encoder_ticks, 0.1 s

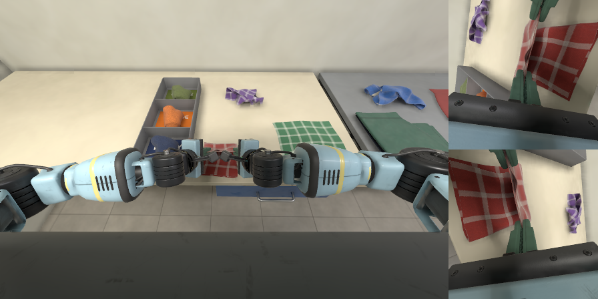R joints 86 33 -94 118 14 -68 3, 504 -44 871, 71 28 -65, 68 0 74, 2. L joints 78 38 -86 120 13 -63 -5, 504 62 873, 70 -34 -63, -67 0 -74, 2. Torso joints 446. Base. Head 0 54. Camera 164 0 1349, 59 0 -81, 0 -100 0
3027,2418,976,3387,2204,1274,2078,2,2941,2476,1070,3408,2192,1331,1988,2,446,0,0,2048,2048,2661

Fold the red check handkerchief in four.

2991,2416,956,3398,2115,1260,2105,0,2906,2479,1049,3420,2097,1330,2020,0,447,0,0,2048,2048,2661
